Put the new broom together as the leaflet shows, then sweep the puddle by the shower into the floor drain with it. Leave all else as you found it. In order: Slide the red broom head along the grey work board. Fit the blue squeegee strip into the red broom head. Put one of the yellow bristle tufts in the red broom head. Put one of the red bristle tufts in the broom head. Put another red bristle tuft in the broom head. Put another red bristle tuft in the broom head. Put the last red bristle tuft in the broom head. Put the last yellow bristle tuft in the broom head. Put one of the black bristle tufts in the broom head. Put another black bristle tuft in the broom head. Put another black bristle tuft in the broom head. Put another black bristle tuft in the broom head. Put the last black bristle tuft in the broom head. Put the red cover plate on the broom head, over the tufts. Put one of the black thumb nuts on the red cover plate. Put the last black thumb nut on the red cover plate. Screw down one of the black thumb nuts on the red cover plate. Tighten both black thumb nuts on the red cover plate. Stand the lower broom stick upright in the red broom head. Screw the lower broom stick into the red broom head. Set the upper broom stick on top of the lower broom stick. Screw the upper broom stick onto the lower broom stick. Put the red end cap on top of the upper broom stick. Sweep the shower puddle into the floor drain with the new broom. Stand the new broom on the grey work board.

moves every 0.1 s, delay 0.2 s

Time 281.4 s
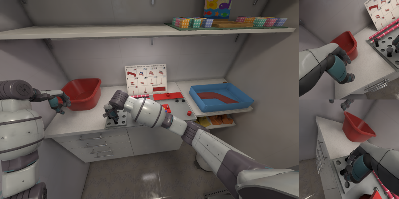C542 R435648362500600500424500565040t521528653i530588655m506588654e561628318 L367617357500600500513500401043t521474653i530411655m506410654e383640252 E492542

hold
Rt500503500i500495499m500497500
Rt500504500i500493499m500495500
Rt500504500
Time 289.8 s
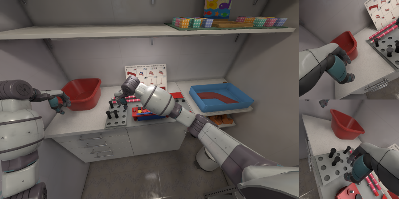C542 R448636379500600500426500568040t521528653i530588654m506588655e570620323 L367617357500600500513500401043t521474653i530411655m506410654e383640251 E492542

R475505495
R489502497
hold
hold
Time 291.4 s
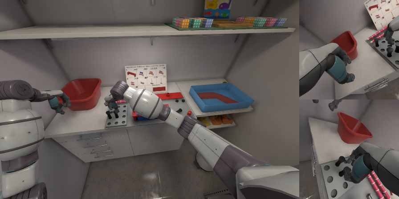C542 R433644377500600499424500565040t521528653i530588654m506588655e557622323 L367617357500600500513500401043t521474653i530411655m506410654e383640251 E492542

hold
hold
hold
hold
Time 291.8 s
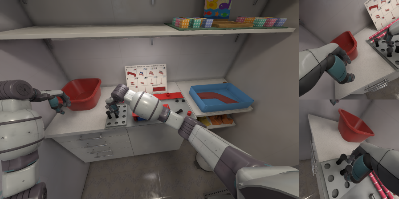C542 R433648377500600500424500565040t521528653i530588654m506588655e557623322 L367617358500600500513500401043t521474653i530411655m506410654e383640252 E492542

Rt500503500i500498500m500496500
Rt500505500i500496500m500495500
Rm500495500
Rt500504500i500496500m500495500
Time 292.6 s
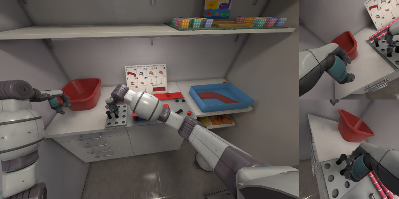C542 R433648377500600500424500565026t521534653i530581654m506579655e557623322 L367617358500600500513500401043t521474653i530411655m506410654e383640252 E492542

Rt501506498i500498499m500499498
Rt501512497i500494498m500497498
Rt501515496i500491498m500495498
hold
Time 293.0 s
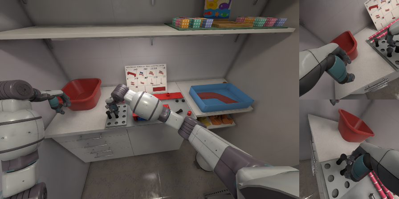C542 R433648377500600500424500565024t522535653i530580654m506578654e557623322 L367617357500600500513500401043t521474653i530411655m506410654e383640252 E492542

Rt500511497i499492498
Rt500508498i499494498m501496499
hold
hold
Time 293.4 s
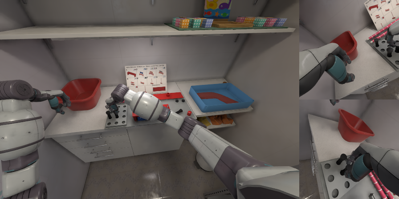C542 R433648377500600500424500565022t521536653i530580654m506578654e557623322 L367617357500600500513500401043t521474653i530411655m506410654e383640252 E492542

R500494500t500509498
R500482500
R500469501
R500462501
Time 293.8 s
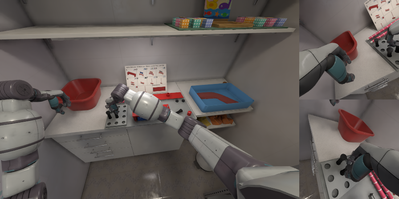C542 R433646377500600500424500565023t521535653i530580654m506578655e557623322 L367617357500600500513500401043t521474653i530411655m506410654e383640251 E492542

R500456501
R500448500
R512451502500503500500
R531466505500507500500t500510498
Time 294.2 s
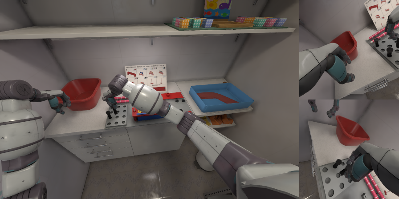C542 R433630377500600500424500565023t521535653i530580654m506577655e556618326 L367617357500600500513500401043t521474653i530411655m506410654e383640252 E492542

R549485509500510500500t500511497i500493498e536497501
R557495511500512500500t501513497i500492498
R560498511500512500500t501514497m500495498
R558500511499512500500
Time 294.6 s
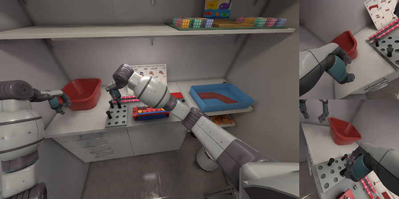C542 R447618379500600501431499572023t521536653i530580654m506578655e562613329 L367617357500600500513500401043t521474653i530411655m506410654e383640251 E492542

R558500511499512499500i500491498
R557501510500513499500
R558500510500513499500
R558501510500512499500
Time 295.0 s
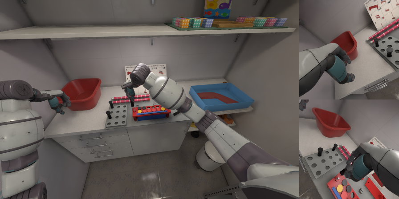C542 R471618384499600500444500583022t521536653i530580654m506578655e580615325 L367617357500600500513500401043t521474653i530411655m506410654e383640251 E492542

R558500511500512499500t501511497i499493498e540496486
R557503511500512499500t500510497i499494498m500496498e540496484
R549509509500510500500t500509498e534498483
R535519506499506500500
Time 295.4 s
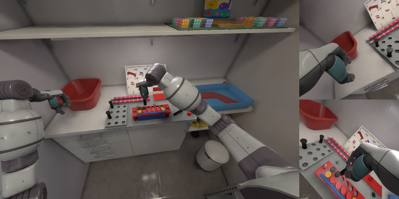C542 R494618388500600501459499591022t521536653i530580654m506577655e596615319 L367617357500600500513500401043t521474653i530411655m506410654e383640251 E492542

R519519503t501510498
R507511502
hold
R499500500
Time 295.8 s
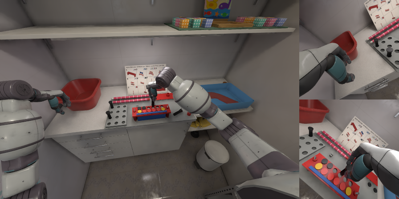C542 R507624390499600500466500594023t521535653i530579654m505577654e607616312 L367617357500600500513500401043t521474653i530411655m506410654e382640251 E492542

hold
R500501499
R501505499500500501500
R501511499499500502500
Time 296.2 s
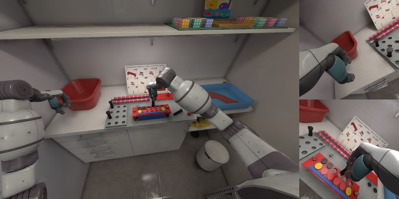C542 R507625390500600500466500594023t521535653i530579654m505577654e607616312 L367617357500600500513500401043t521474653i530411655m506410654e383640251 E492542

R501516499
R501518499
R500524500
R500530500
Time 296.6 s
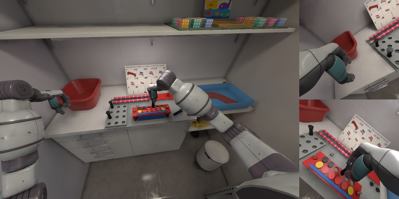C542 R507629390498600499466500594023t521535653i530579654m505577654e608617310 L367617357500600500513500401043t521474653i530411655m506410654e383640251 E492542

R500533500
R500527500
R500516500
Rt500510497m501497499
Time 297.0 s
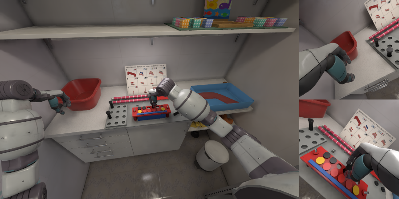C542 R507642390498600499466501594023t521535653i530579654m505577654e609622305 L367617357500600500513500401043t521474653i530411655m506410654e383640251 E492542

hold
hold
hold
Rt500505499i500497499m500498499
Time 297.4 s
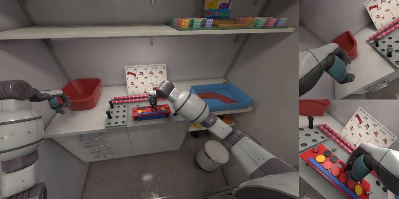C542 R507643390498600499466500594023t521535653i530579654m506577654e609623304 L367617357500600500513500401043t521474653i530411655m506410654e383640252 E492542

Rt500500501i500500501m499500500
Rt500499500i500501500m500501500
hold
Rt500500499i500501499m501501500
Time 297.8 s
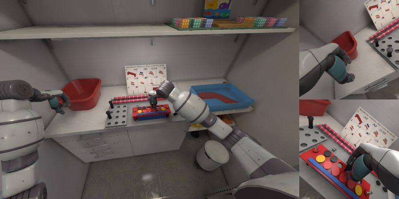C542 R507643390498600499466500594025t521534653i530580655m505578654e609623304 L367617357500600500513500401043t521474653i530411655m506410654e383640251 E492542

Rt500499500i500502500m500502500
Rt500495500i500505500m500506500
Rt500493500i500507500m500509500
Rt500495500i500505500
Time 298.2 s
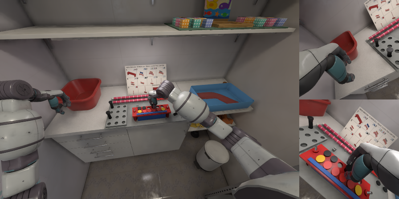C542 R507643390498600499466500594028t521533653i530582654m506580655e609623304 L367617357500600500513500401043t521474653i530411655m506410654e383640251 E492542

Rt500499500
Rm500501500
hold
R498494500
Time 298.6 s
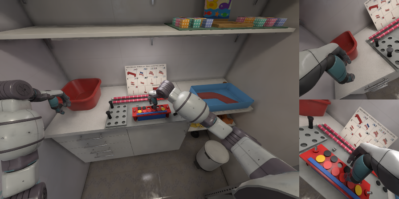C542 R507643390498600499466500594040t521528653i530588654m506588655e609623304 L367617357500600500513500401043t521474653i530411655m506410654e383640251 E492542

R494482499500499500500
R481477497500496500500
R463482494500492500500
R449493491500489499500e468499520
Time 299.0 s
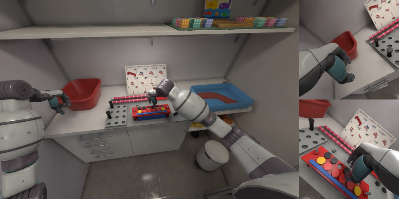C542 R504638389498600499464500593040t521528653i530588654m506588655e606621307 L367617357500600500513500401043t521474653i530411655m506410654e382640252 E492542

R443497490500488499500e465500520
R443499490500488500500
R443500490500487500500
R444500490501487500500
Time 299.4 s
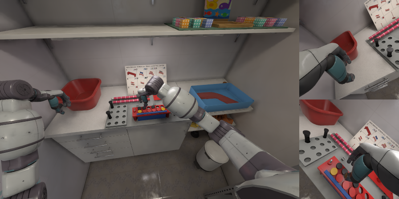C542 R486636386499600499452501588040t521528653i530588654m506588655e597621313 L367617357500600500513500401043t521474653i530411655m506410654e383640251 E492542

R443499490501488500500
R443501489500488500500
R443500490500488500500
R444500490501489500500e460495511
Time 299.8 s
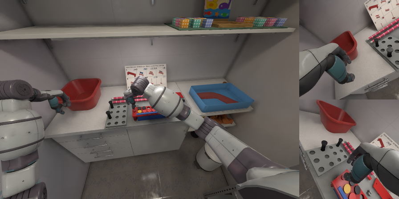C542 R462636382500600499437501578040t521528653i530588654m506588655e580622319 L367617357500600500513500401043t521474653i530411655m506410654e383640252 E492542

R444501490501490501500e460494510
R445503490500492501500
R445506490500494501500
R450506491
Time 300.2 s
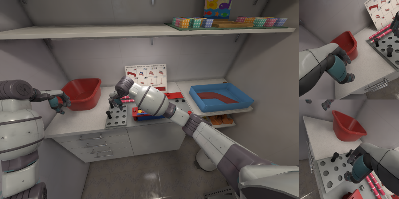C542 R440636378500600500426501567040t521528653i530588654m506588655e563620324 L367617357500600500513500401043t521474653i530411655m506410654e383640252 E492542

R460506493
R475504496
R489502497
hold
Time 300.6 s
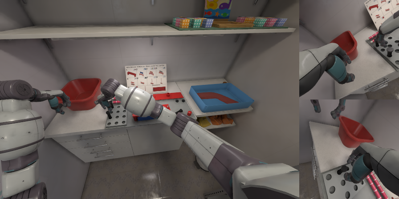C542 R421639375500600499424501565040t521528653i530588654m506588655e547619325 L367617357500600500513500401043t521474653i530411655m506410654e383640251 E492542

hold
hold
R499510502
R499518503
